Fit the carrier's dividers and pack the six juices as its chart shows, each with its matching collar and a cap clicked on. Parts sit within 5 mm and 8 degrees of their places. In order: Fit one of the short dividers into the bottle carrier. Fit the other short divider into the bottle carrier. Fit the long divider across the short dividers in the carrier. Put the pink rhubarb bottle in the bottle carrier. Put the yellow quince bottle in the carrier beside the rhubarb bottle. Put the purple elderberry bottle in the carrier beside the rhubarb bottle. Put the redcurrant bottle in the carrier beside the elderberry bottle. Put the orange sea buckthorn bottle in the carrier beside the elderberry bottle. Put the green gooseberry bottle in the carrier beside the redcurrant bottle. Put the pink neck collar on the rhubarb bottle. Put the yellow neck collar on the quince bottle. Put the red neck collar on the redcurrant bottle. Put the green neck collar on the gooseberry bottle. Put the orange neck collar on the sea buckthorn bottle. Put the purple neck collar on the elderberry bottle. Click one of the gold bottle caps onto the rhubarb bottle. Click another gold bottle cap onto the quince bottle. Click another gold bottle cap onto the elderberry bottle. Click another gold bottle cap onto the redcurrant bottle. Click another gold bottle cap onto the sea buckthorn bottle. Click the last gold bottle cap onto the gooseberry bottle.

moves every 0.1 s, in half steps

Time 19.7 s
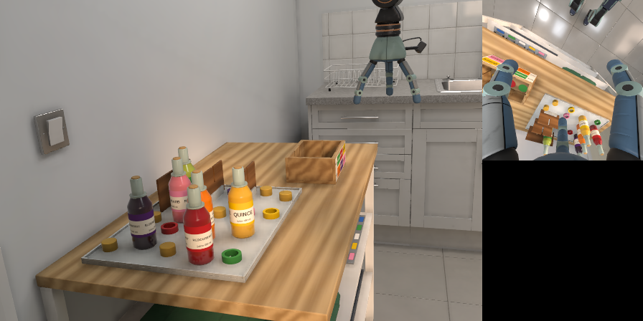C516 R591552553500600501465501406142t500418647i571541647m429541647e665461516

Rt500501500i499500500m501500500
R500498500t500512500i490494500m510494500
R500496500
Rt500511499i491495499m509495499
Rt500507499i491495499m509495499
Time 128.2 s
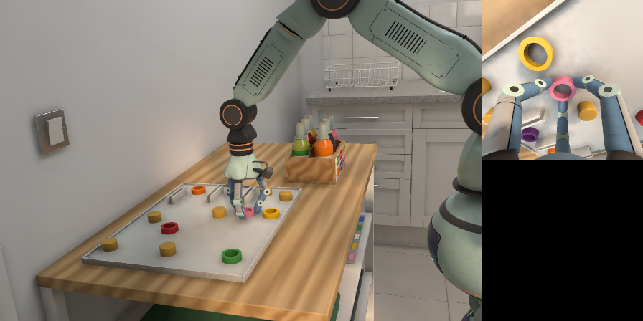C516 R495614530499600501402499480039t500472647i524513647m476514647e551489506

Rt500505498i492496497m508495497
Rt500510496i487493494m513492494
Rt500511495i486492493m514492493
hold
Rt500510496
R500502500
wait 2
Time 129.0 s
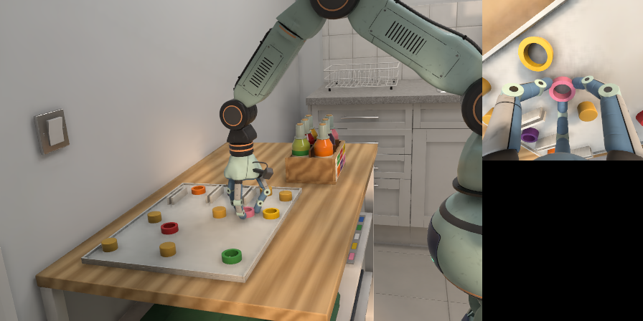C516 R495614530499600501402499480036t500473646i522512646m477513646e551489506

R501488498
R502472501
R503444504500502500500
R505420507500506500500
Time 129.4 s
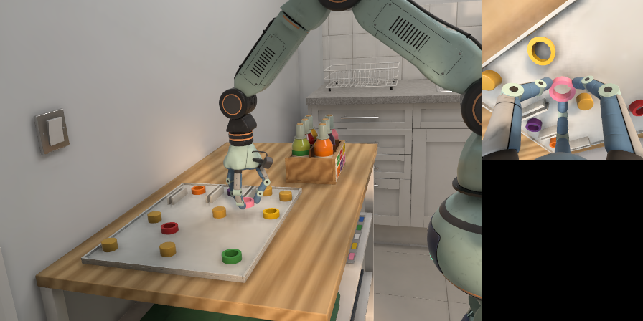C516 R496605531499600501402499481036t500473646i522512646m477513646e554485505

R513404518500510500500
R523404529501510498500
R536412545501510498500
R545424558500512500500
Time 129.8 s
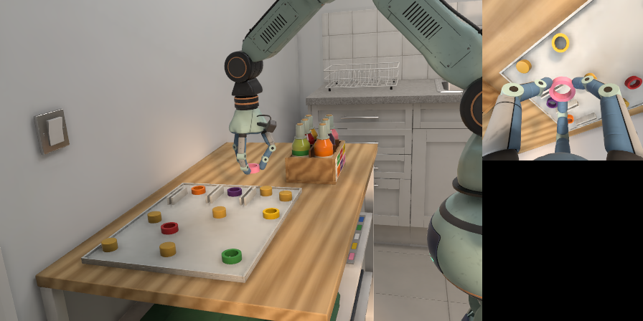C516 R502585538499600501401499489036t500473646i522512646m477513646e565475504

R552440570498514499500
R559456579498514499500
R562470582500514500500
R563480585501514498500
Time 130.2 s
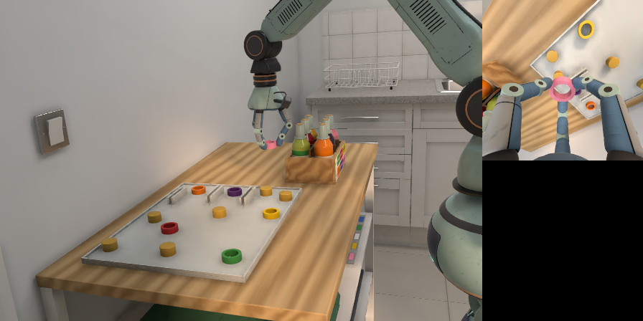C516 R515576556499600500400499500036t500473646i522512646m477513646e574470509

R565482586501514498500
R563482585501516498500
R563482585502516501500
R565482586502514501500
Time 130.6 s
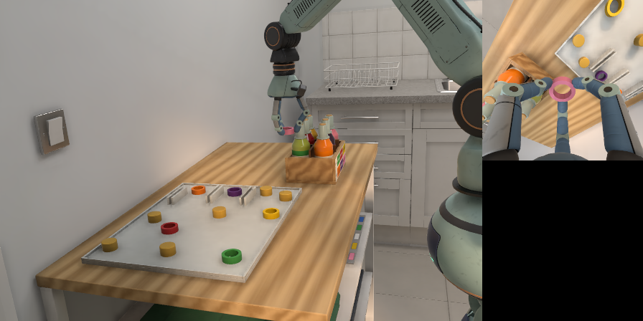C516 R529573575499600501401499511036t500473646i522512646m477513646e580470515

R566482587501514498500
R565482586501516498500
R563482585500516500500
R563482585500514500500i488493495m513491495
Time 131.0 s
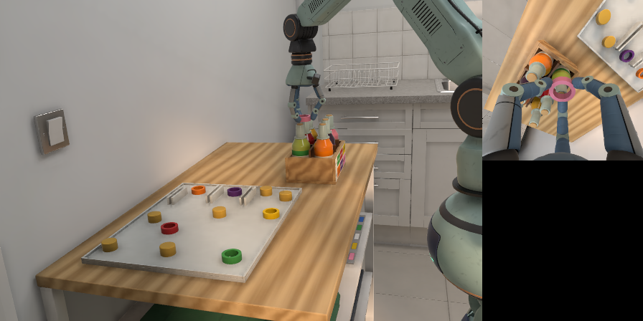C516 R543568594499600500403499523036t500473646i522512646m477513646e585472524

R565482586503512499500
R565484586503512499500
R563486585501512498500
R565492586500512500500
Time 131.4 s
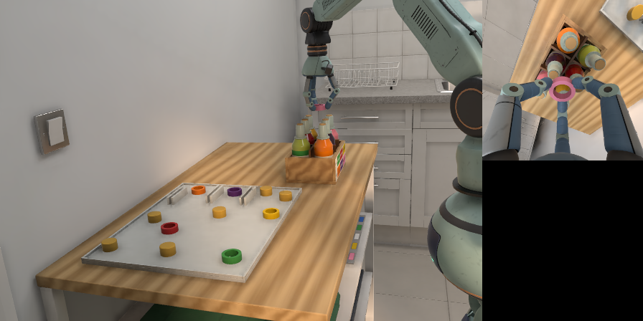C516 R557565613500600501405499531037t500473646i522512646m477513647e589477534

R557510578502510501500
R550526565503508499500
R528532538
R507528512500502500500
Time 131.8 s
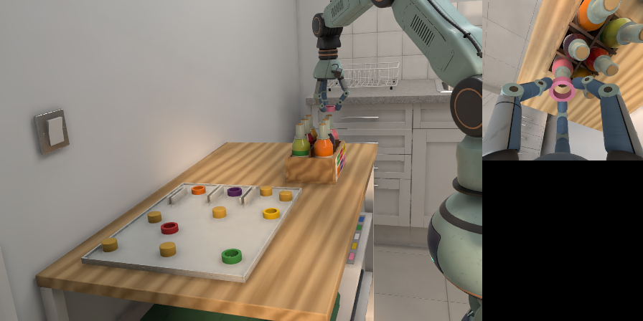C516 R566570624500600501407499536037t500473646i522512646m477513647e592484543

R500518500
hold
hold
hold
hold
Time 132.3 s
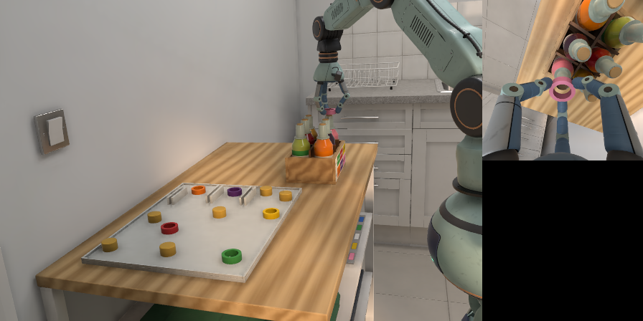C516 R566572624499600501407499536037t500473646i522512646m477513647e592485544

R498514499
R498530499
R500540500
R500542500
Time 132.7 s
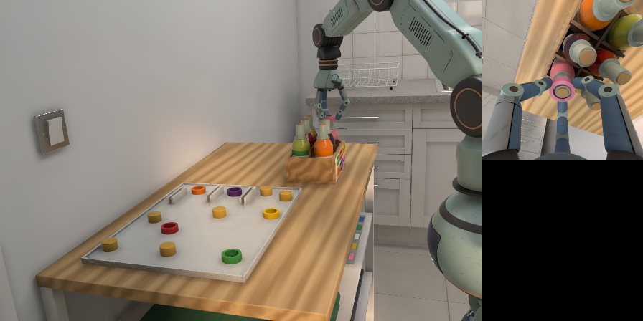C516 R566578624500600501407499536037t500473646i522512646m477513647e592486545

R500538500
R500528500
R500514500
hold
hold
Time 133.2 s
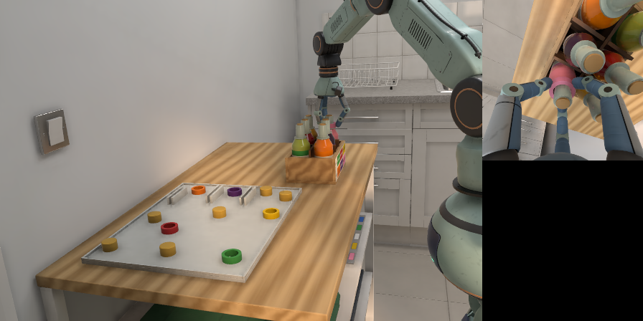C516 R566583624500600501407499536038t500473646i523513646m477513647e591488546

Rt500508497i491494496m510494495
R500502500t500503499i497498499m504498499
Rt500499500i501501500m499501500
R500498500t500497500i503502500m497501500
R498482499t500495500i504502500m496502500
R498462499t500499500i501500500m499500500
R498434495500502500500t500496500i505503500m495503500
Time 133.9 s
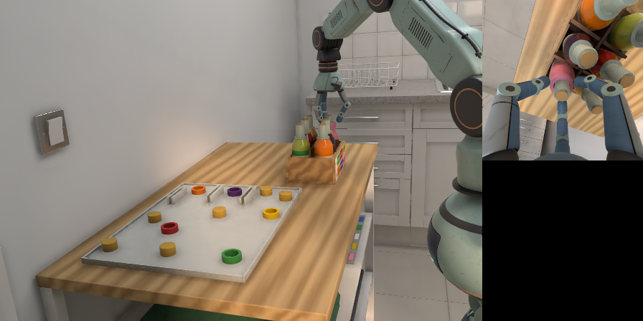C516 R566577624500600501407499537044t500469646i526514646m474515647e591487545

R495414488500506500500
R479428461500512500500t500496500
R461454434500516500500
R454484417500520500500
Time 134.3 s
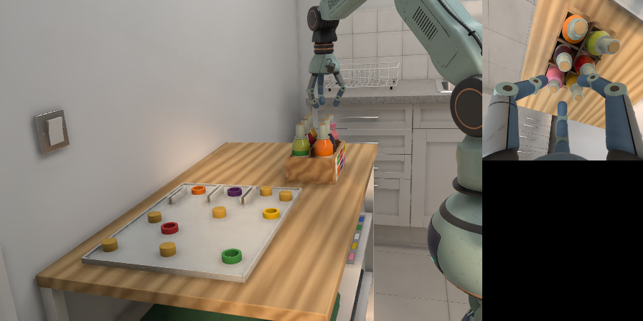C516 R560564614499600502411499546053t500465646i530517646m470517647e591478536

R451508413498520499500
R451524413498522499500
R451530413498524499500
R452530416497524501500
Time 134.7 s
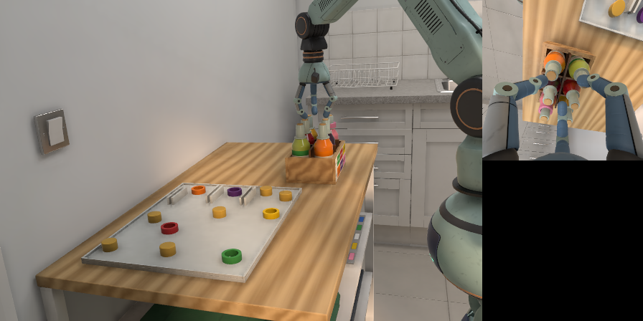C516 R549569594500600501420499560054t500465646i530517646m469517647e588471525

R451532413499526502500
R453532414500526500500
R452532416498526499500
R451534415497528501500
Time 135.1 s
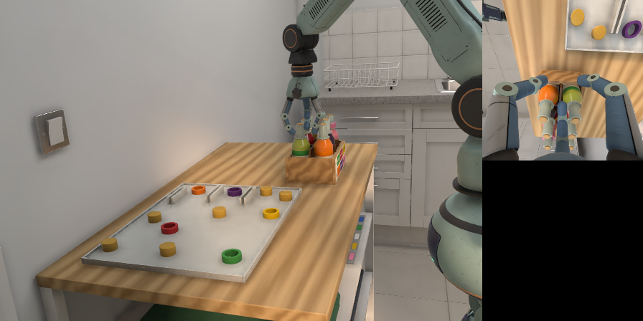C516 R539576575500600501434499575054t500465646i530517646m469517647e585468517

R451532413499528502500
R453532414499528502500
R453532414500526500500
R452532416498526499500
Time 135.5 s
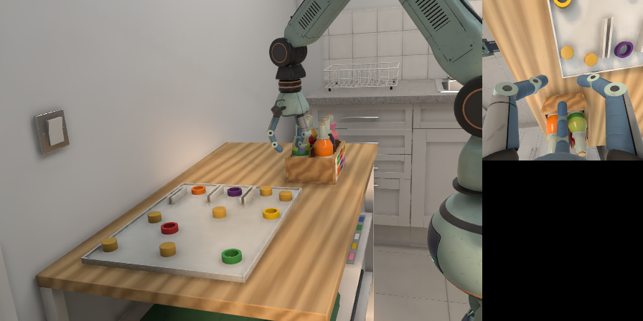C516 R528583556500600502451498587054t500465646i530517646m469517647e580467510

R452532416497526501500
R451534415499524502500
R452536416499522502500
R454542417499522502500
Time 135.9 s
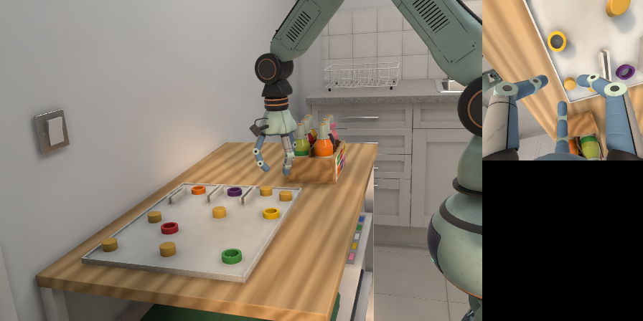C516 R518591538500600501467499594054t500465646i530517646m469517647e574469505

R458546423500520500500
R464554438500516500500
R474560454499514502500
R485550477
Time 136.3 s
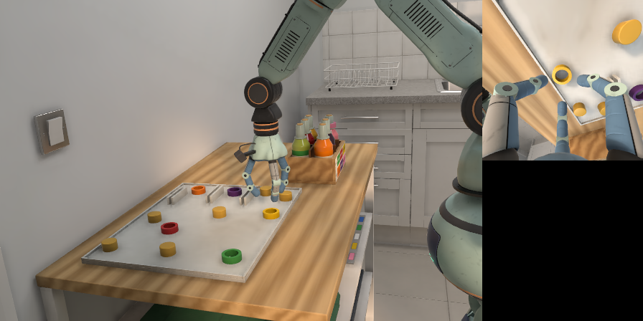C516 R511603525500600502479498598054t500465646i530517646m469517647e565474502

R496534494497504501500
R500518500
R500506500500500500500
R500500500
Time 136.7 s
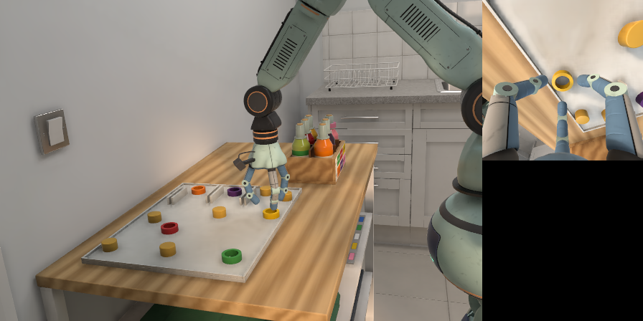C516 R511607525500600501479499598054t500465646i530517646m469517647e562477502

hold
hold
R502516501
R502532501t500504500i496498500m505498500
R502536501
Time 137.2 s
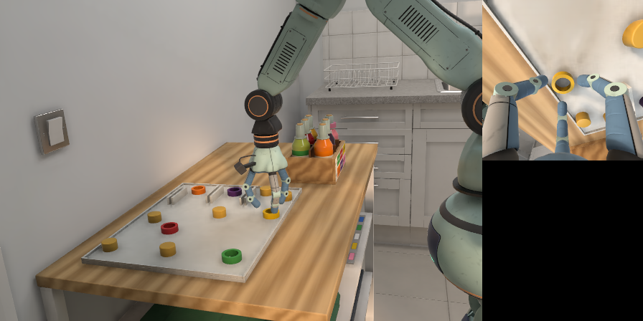C516 R511610525500600501479499598052t500466646i529517646m470517647e560478503

R500530500
R500518500t500504500i496498500m504498500
Ri496498500m504497500
Rt500504500m504497500
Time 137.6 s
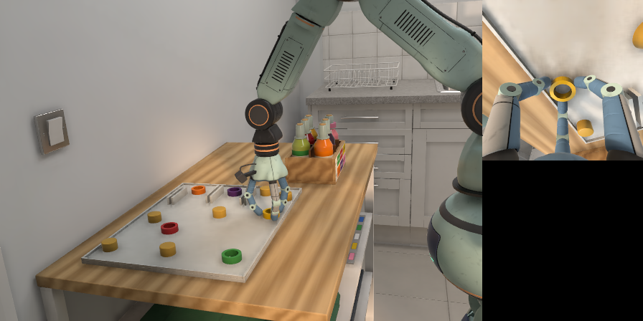C516 R511614525500600501479499598041t500471646i525514646m476514647e558481504

Rt500504500i496498500m504497500
Rt500501500i498499499m503499499
Rt500504498i493496497m508496496
R500498500t500508497i488493495m513493494
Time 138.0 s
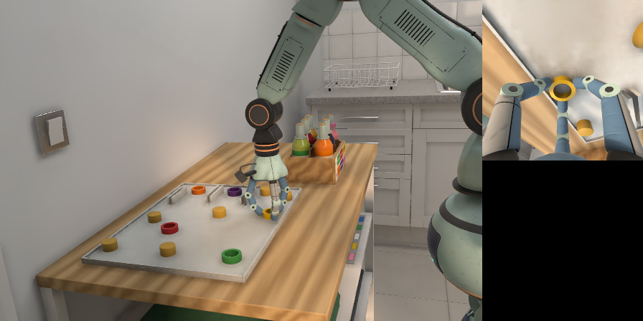C516 R511614525500600501479499598038t500472646i523513646m478513646e558481504

R500488500t500510496i487492494m514492494
R500474500m513493495
R501448503m512493495
R503424508i487494495
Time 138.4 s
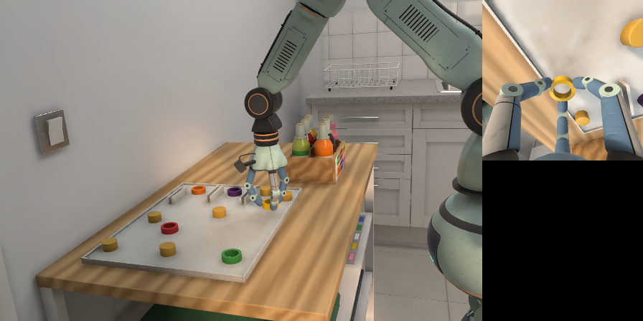C516 R511606526500600501479499598037t500473646i523513646m478513646e561477503

R509410518
R514406531
R519410547
R523422563
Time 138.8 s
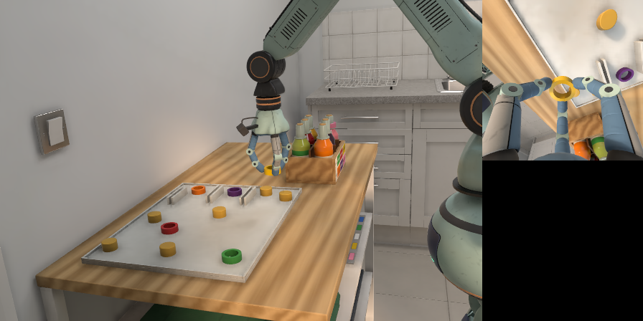C516 R514586534499600501480499598037t500473646i522513646m478512646e573468501

R529438577
R532452588
R534468593
R534478593
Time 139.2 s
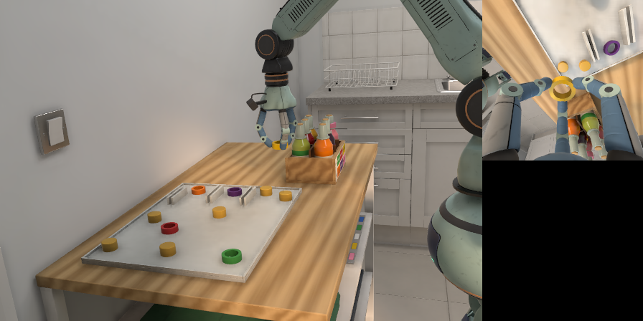C516 R521576553500600501480499598037t500473646i522513646m478512646e579466506

R537480596i488492495
R537480596
R537482596
R535484596
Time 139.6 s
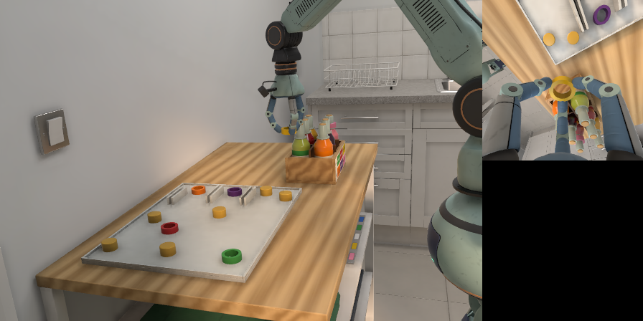C516 R529572574500600501480499598037t500473646i523513646m478512646e581469515

R535482596
R537482596
R537482596
R535482596
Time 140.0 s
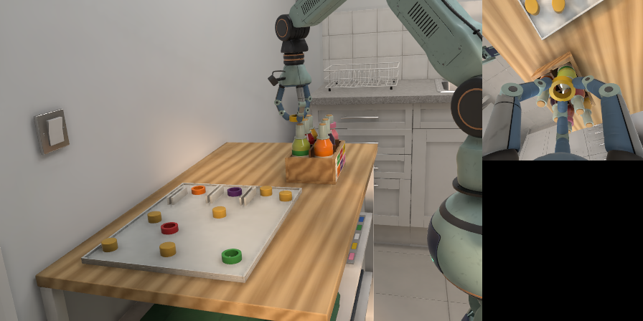C516 R537568596500600501480499598037t500473646i523513646m478512646e582474525

R537482596
R536484594
R537488596
R535494596
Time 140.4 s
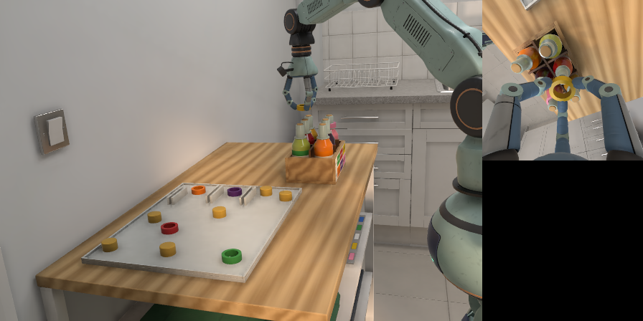C516 R546565617500600501480500598037t500473646i523513646m478512646e583484538

R532510585
R525526571
R515530541
R505528513
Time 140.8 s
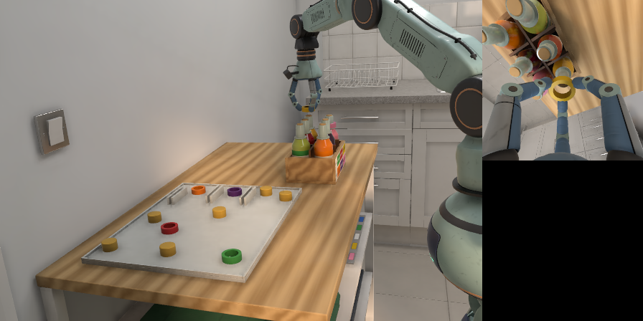C516 R550570629501600501480500598037t500473646i523513646m478513646e584496549

R500518500
hold
hold
hold
hold
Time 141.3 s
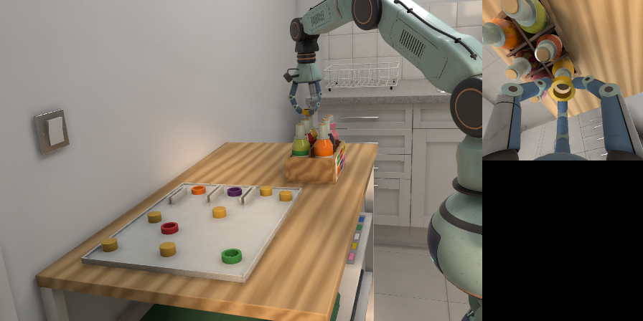C516 R550572629501600501480499598037t500473646i523513646m478513646e584496550

R501514503
R500528504i488493495m511492495
R500540504
R499544502
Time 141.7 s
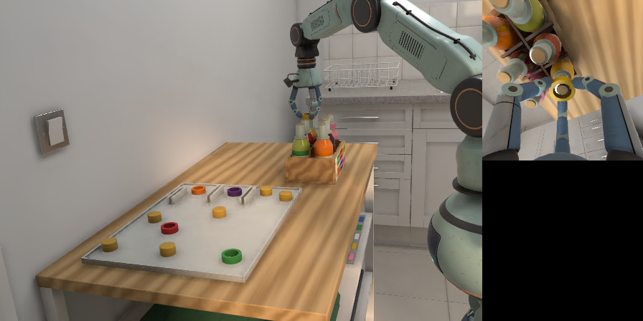C516 R550577630501600501480499598037t500473646i523513646m478512646e584498551

R500540500
R500528500
R501514498
hold
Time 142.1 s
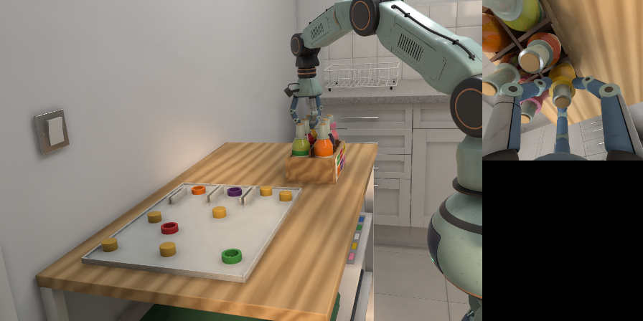C516 R550583630501600501480499598037t500473646i523513646m478512646e583500551

R500502500
hold
Rt500507498i491495497m509494497
Rt500503499i497498499m503498499
R500500500t500499500i501501500m499501500
Rt500497500i503501500m497502500
R499498502t500496500i503502500m497502500
R499480502
